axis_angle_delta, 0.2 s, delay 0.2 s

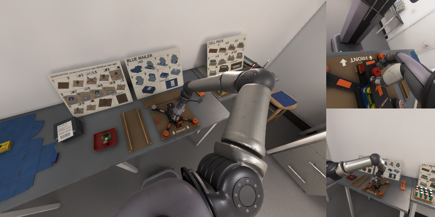R 402 -245 73, 1 -1 -100, -52 85 -1, 31, tips 13 17 104, 20 61 106, 5 61 106, -8 34 56. Base. Head -22 55. Camera 118 -30 665, 53 -21 -82, -38 -93 0

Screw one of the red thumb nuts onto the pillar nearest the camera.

position: 0.0 0.2 0.1; rotation: 0.00 0.02 1.00 42.0; gripper: 1.9; thumb: 0.0 0.1 0.0; index: 0.0 -1.0 0.0; middle: 0.0 -1.0 0.0; ring: 0.0 0.0 0.0
base: 0.0 0.0 0.0
